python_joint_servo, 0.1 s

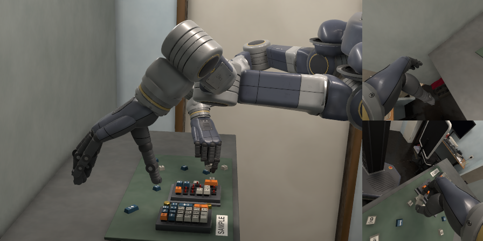R joints 46 85 -103 91 121 -67 -80, 406 -119 65, 0 -1 -100, -41 91 -1, 19, tips 15 23 125, 15 69 125, 7 44 72, -10 40 64, -21 39 58. L joints 5 96 70 74 -54 -101 -70, 522 481 288, 0 0 -100, -100 0 0, 96, tips 15 12 123, 21 -106 124, 4 -106 125, -13 -107 122, -28 -104 102. Torso joints 581. Base. Camera 344 1189 607, 11 -95 -30, -99 -12 2
right.servo_j([0.805, 1.477, -1.792, 1.587, 2.112, -1.171, -1.393])
right.gripper.move(0.019)
right.move_thumb(0.015, 0.023, 0.125)
right.move_index(0.015, 0.069, 0.125)
right.move_middle(0.007, 0.044, 0.072)
right.move_ring(-0.010, 0.040, 0.064)
right.move_little(-0.021, 0.039, 0.058)
left.servo_j([0.084, 1.683, 1.217, 1.299, -0.936, -1.769, -1.217])
left.gripper.move(0.096)
left.move_thumb(0.015, 0.012, 0.123)
left.move_index(0.021, -0.106, 0.124)
left.move_middle(0.004, -0.106, 0.125)
left.move_ring(-0.013, -0.107, 0.122)
left.move_little(-0.028, -0.104, 0.102)
torso.move(0.581)
base.move(0.000, 0.000, 0.000)

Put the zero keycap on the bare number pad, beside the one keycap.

right.servo_j([0.738, 1.498, -1.829, 1.697, 2.034, -0.931, -1.068])
right.gripper.move(0.016)
right.move_thumb(0.015, 0.024, 0.124)
right.move_index(0.015, 0.068, 0.125)
left.servo_j([0.085, 1.683, 1.217, 1.298, -0.936, -1.769, -1.217])
